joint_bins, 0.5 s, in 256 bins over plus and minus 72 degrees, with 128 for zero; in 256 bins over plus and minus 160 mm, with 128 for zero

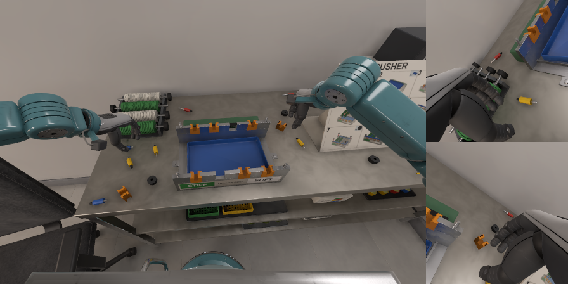R joints 58 48 -45 116 38 -96 59, 524 -261 993, 0 0 -100, 98 -22 0, 36, tips 15 21 125, 21 72 125, 4 72 125. L joints 106 70 -113 125 55 -49 51, 464 259 953, 0 0 -100, -95 32 0, 36, tips 15 -22 124, 21 -72 125, 4 -72 125. Torso joints 309. Base. Head 0 52. Camera 143 -1 1358, 62 0 -78, 0 -100 0

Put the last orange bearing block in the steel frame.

128 128 128 128 128 128 128 95 128 128 128 128 128 128 128 128 128 128 128 128 128 128 128 128 94 128 128 128 128 128 128 128 128 128 128 153 98 137 128 128
